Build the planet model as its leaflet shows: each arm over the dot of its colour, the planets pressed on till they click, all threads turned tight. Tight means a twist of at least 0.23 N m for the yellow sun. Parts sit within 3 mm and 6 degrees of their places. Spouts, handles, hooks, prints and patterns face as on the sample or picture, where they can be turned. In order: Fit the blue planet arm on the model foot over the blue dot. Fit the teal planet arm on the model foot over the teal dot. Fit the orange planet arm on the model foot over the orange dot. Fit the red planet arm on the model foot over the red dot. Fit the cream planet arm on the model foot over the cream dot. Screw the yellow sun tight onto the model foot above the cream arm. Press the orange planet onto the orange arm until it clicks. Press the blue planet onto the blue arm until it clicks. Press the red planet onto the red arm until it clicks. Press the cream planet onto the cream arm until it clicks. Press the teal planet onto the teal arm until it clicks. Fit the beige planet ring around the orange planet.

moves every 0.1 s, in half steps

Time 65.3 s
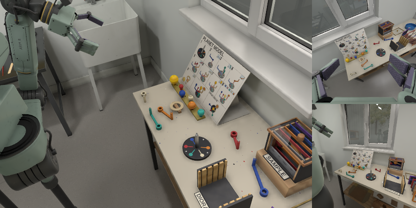C541 R441591439579560511498520402120e365640426

hold
Re509504504
Re524508510
hold
hold
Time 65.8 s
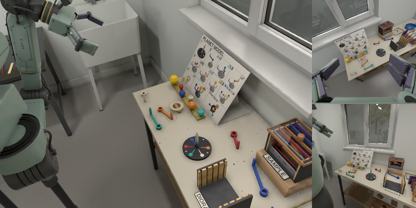C541 R441591439579560511498520402120e368641427

hold
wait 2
B499505507
B498514519
B496523532
B494530542
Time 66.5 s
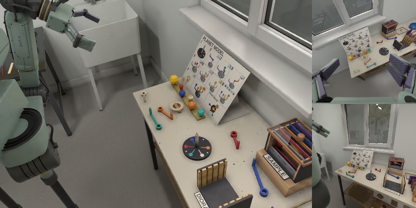C541 R436591448579560515503520402120e363641433

B493534547
B494533546
B495527538
B497518526
B499508511
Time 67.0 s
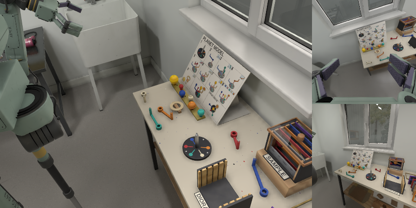C541 R415591475576560526517519403120e346641449

hold
hold
hold
hold
hold
hold
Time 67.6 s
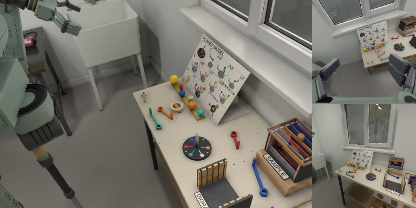C541 R415591475576560526518520404120e346641450

R514506493e491498494
R530514485503502503500e482498487
R557526471512510509500e486496490
R575534461521520513500e495490497
R583538456530530520500e498482501
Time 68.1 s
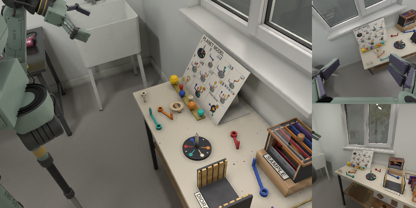C541 R426595470574562526510528405120e344640448

R580538458539538526500e499466504
R576536459542544529500e502456507
R571532462540546528500e511456513
R571532464538546528500e529460524
R571532464538548528500
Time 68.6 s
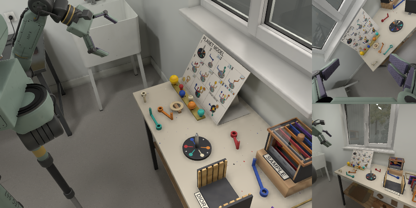C541 R446605459566571523465557425120e346629451

R571532462537550527500
R571532464537550527460
R569532463535548527460
R569532461533550527460e567466531
R569532463531550524460e568470527
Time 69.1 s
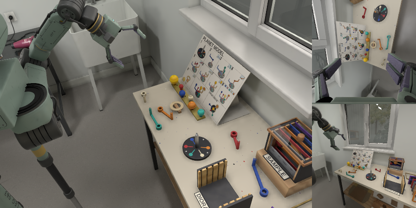C541 R464614449557580520426560471110e363621460

R569532461531554524460e572468524
R570530459529554524460
R568528457529554524460
R569530455527556523460
R566528457525556523462
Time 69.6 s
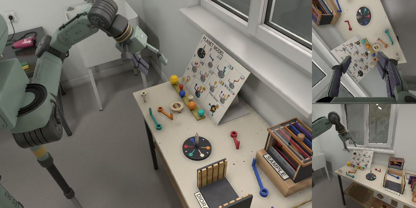C541 R483622438547587516413542527065e385613466

R565528454523556522500
R565526452523558522500e589474499
R565526452522558520500e586476494
R563526452520558519500e589480489
R564526450518560521500e590488487
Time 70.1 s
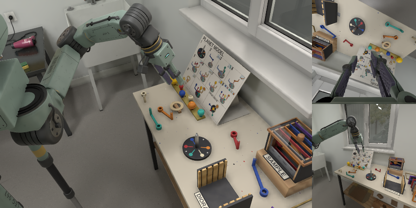C541 R500629425536592513436515575036e409607465

R562524449518560521500e591490481
R562524447516562518500e590494477
R560524447514560518500e585494473
R558522446512560517500e584498469
R559522444512562517500e583502465
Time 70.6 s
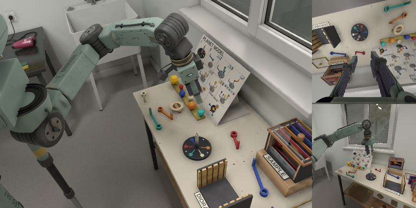C541 R517636411525597509485495599036e433605458

R559522442511562515500e582502458
R560520441508564516500e581502454
R558520440506564516500e578502449
R556520440504564516500
R554518439503564513500e570504443
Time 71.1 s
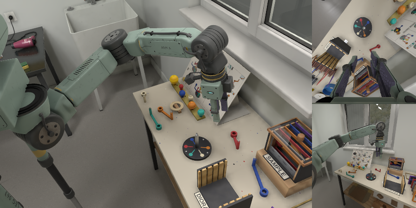C541 R532641395513599505544490589036e455606445

R555518437503564513500e560486439
R555520437501564513500e559488434
R557522434499562512500e563504427
R562536431498556510500e565518421
R563548427498544508500
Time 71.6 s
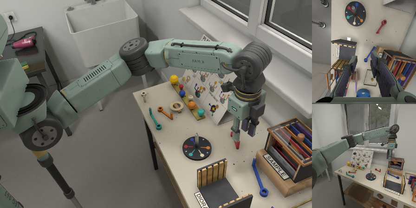C541 R547648378502600501586498551036e472606425

R560564432499526504500
R552578439500512500500
R540592454
R526594471e516540475
R514576487
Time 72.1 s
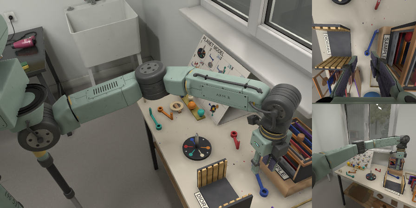C541 R559668363499600501592501540036e482617409

R507550496
R502524499
hold
hold
hold
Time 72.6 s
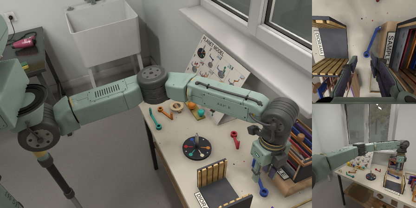C541 R560675363500600500591500540036e483620409

R505514497500506500500
R512532493498512500500
R517556488498520500500
R518568486500526500500
R513570489500520500500
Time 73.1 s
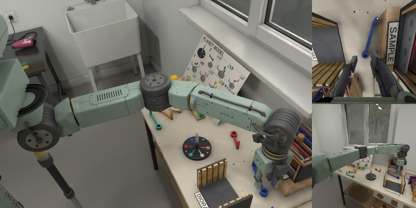C541 R563685360500600499596501528036e484626405

R508562494500510498500e505526489
R502546499
R500530500500500498481
R500516500
R500506500
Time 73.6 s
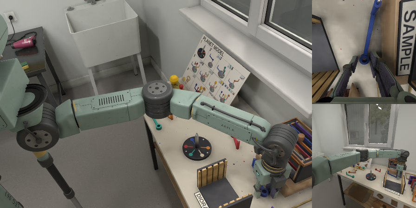C541 R564696360500600500597500523032e484631403

R502508500
hold
hold
hold
R501506502500500500492
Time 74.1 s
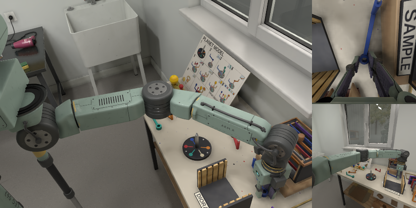C541 R564696359500600500597500523023e485631403

hold
hold
R501490502
R501470502
R497442503500498500500
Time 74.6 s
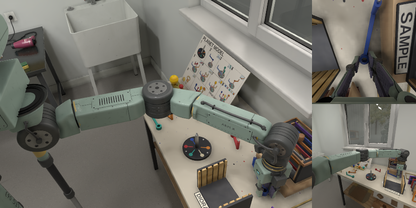C541 R564693360500600500597500523023e485630404

R492424508500494500500
R484422517500492500500e489456528
R475430525500492500500e482458541
R465438533500490500500e480466549
R458448539500490502500e472474557
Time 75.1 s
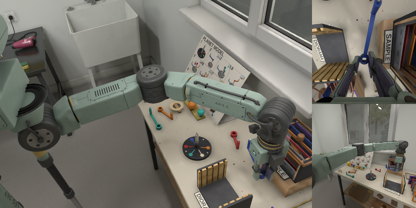C541 R559675365501600500595499530023e481620412

R449458547500490502500
R442468554500490502500
R433478564500488502500
R427488571500488502500e441492582
R421494578500488502500e430496586
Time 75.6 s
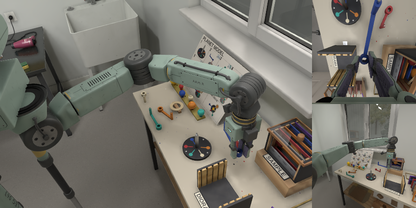C541 R543667380501600500592499540023e469616433

R419500577500486502500e425500580
R417504577500486502500e422504574
R417506579500486502500e417504568
R422508576500488502500e414510563
R428514569500490502500e422510551
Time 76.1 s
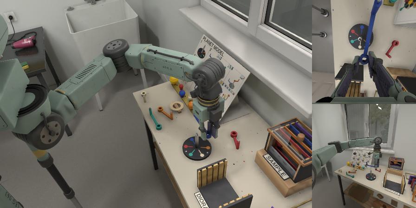C541 R521667400502600500586499550023e447617453

R449520547
R473522526
R491514510
hold
hold
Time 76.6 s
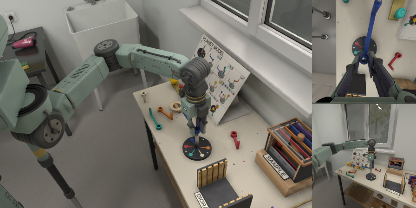C541 R514671407501600500585500552023e439620457

R500500500
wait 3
R502510500
R502520500500498500500
R502528500
R500530500501498502500
R500542500
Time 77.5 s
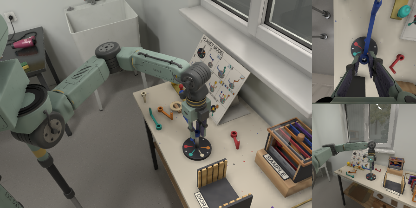C541 R515676407500600500585500553023e439622457

R500556500500498500500e500524502
R500566500
R500566502
R500554500
R500532500
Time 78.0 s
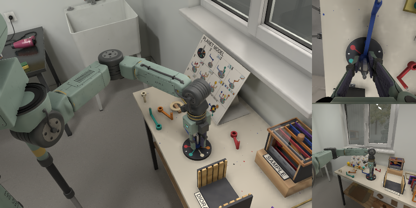C541 R515692407500600500584500554023e439630457

R500512500
hold
hold
R500500500500500500513
hold
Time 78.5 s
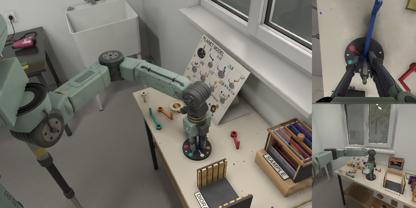C541 R515693407500600500584500554026e439631457

R500498500
R500494500
R500480500e500482502
R500464500
R500436500
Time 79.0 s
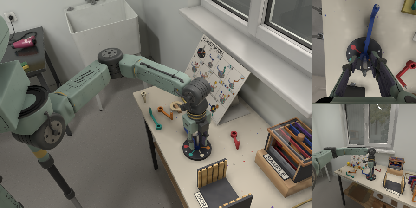C541 R515688407500600500584500554036e439628458

R500416502
R493422504500502500500
R487438511e486462505
R474452520500504502500e472470512
R462466530500506502500
